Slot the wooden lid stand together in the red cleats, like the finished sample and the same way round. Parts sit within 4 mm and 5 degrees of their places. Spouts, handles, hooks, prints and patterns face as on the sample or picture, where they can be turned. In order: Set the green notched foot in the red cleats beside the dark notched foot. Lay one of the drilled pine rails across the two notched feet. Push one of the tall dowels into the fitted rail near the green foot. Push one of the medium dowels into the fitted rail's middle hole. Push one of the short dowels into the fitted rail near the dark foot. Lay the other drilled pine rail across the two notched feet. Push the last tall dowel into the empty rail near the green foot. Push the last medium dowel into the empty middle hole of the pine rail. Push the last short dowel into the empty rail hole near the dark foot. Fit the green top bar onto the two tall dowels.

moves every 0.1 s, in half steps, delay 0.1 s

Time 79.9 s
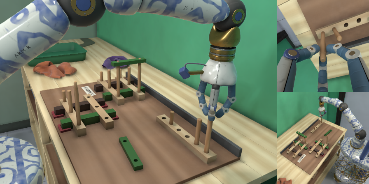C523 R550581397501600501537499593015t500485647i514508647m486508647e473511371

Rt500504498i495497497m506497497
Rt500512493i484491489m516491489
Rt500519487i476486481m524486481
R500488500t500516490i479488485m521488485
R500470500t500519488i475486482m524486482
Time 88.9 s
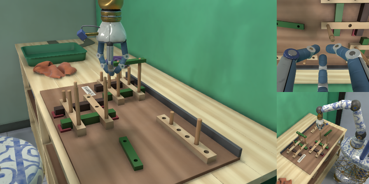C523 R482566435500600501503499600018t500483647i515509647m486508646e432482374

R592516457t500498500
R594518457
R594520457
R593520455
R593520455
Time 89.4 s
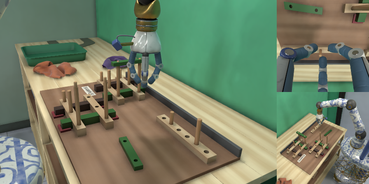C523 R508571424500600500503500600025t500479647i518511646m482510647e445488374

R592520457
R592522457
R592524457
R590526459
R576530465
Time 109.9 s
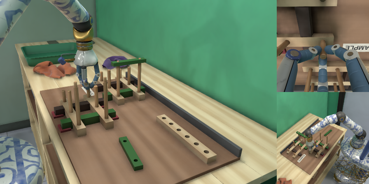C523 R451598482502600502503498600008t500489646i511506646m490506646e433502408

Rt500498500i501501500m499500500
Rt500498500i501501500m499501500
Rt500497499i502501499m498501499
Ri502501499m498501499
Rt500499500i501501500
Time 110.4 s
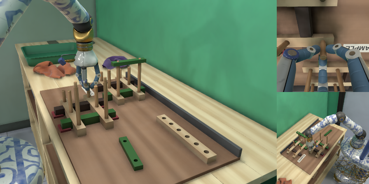C523 R451599482502600502503498600014t500485645i513508646m487507646e433502408

Rt500499501i501501501m498501501
R500496500t500498501i501501501m498501501
R500482500t500498501
R500468500498500502500i501500500
R500466500m499501500
R500472502498500502500
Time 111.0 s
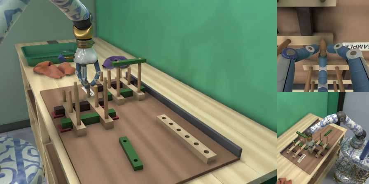C523 R451595482501600502503498600019t500482646i515509646m485509647e433501407

R500484500
hold
hold
R500498500
Rt500502500i498499500m502499500
Rt500505500i496498500m504497500
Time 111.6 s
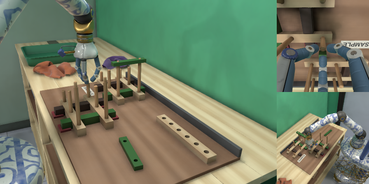C523 R451591482500600501503499600020t500482646i516509646m484509647e433501407

hold
Rt500505500i496498500m504497500
Rt500505500i496498500m505498500
Ri496498500m505498500
Rt500505500i496498500m505498500
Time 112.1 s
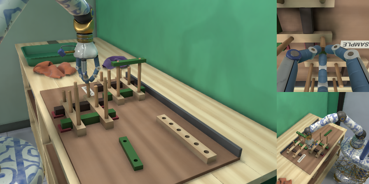C523 R451591482500600501503499600008t500489646i511506646m489506647e433501407

Rt500505500i496498500m505497500
R500502500t500505500i496498500m505497500
R500506500i495497500
R500510500t500505498i494496497m506496496
R500516498t500506497i494496496m507495495
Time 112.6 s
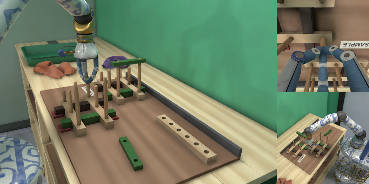C523 R451592482500600501503499600000t500493648i507505648m493505648e433501407

R500522498t500509495i489494493m511493493
R502530500t500521487i475485480m526484480
R500532500t500530478i465479466m536478465
R500530498t500531477i464479464m537478463
R500530498
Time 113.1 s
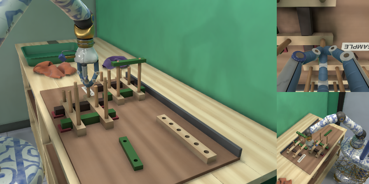C523 R451596482500600501503499600000t500495647i507504647m494505647e434502408

R500532500
R500530500
R500520500
R500508500
R500506500
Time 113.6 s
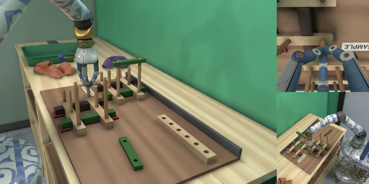C523 R451596482501600502503498600000t500495646i507504647m494505647e434502408

hold
Rt500524483i468481472m532480471
Rt500521486i472484477m528482476
Rt500518488i475485480m525483479
R500500498t500508493i485491488m515489487
R500490498t500487500i506503497m493502497
R500464500500502500500t500473501i521511500m478511499
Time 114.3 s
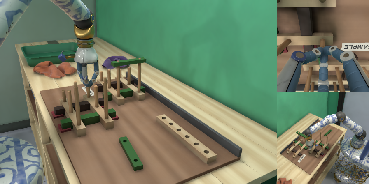C523 R451596482500600501503499600000t500495646i506504646m495504647e434502408

R500436500500504500500i522513501m477512501
R504418498500508500500t500482501
R511408493500510500500m491505501
R528420483498514500500t500497500
R547442472498518500500
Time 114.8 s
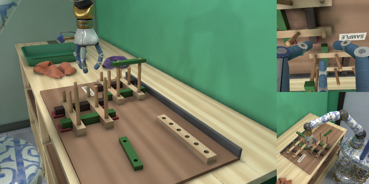C523 R452576481500600501509499600049t500468647i528516647m472516647e432497404

R566472462500524500500
R581496452500530500500
R590512447500532500500
R594520445500532500500
R594522443500532500500
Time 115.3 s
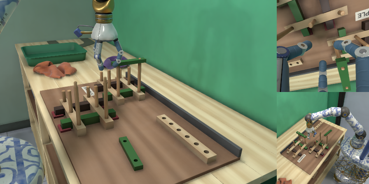C523 R473573469500600501534499594050t500467647i529516647m471516647e436495397

R589522439500532500500
R580524430500534500500
R569524419498534500500
R549522408498532498500
R530522400500532498500
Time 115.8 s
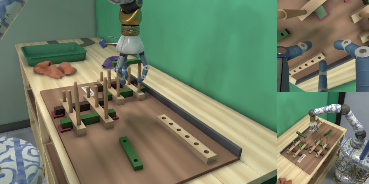C523 R495579450500600501561500579050t500467647i529516647m471516647e444494391

R514520394500532500500
R505520391500532500500
R501520393500532500500
R499522391498534500500
R500532397498532500500
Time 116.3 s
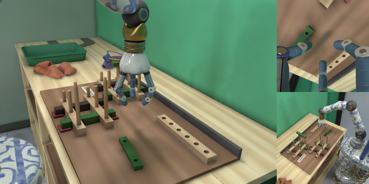C523 R498585421501600501582499557050t500467647i529516647m471516647e440486378

R499542405498528500500
R499556428498524500500
R500566452500518500500
R501562476500510500500
R501548492500504500500
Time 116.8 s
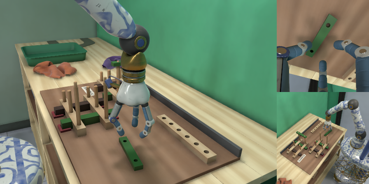C523 R498599401501600501593499537050t500467647i529516647m471516647e440485372

R498526498498502500500
hold
R500500500
hold
R500504500
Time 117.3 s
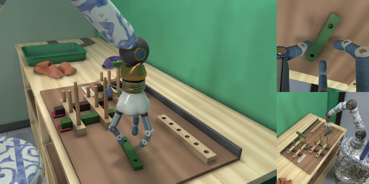C523 R498604400501600500593499536050t500467647i529516647m471516647e444487374

R500520500
R500540500
R500546500
R500540500
R500522500
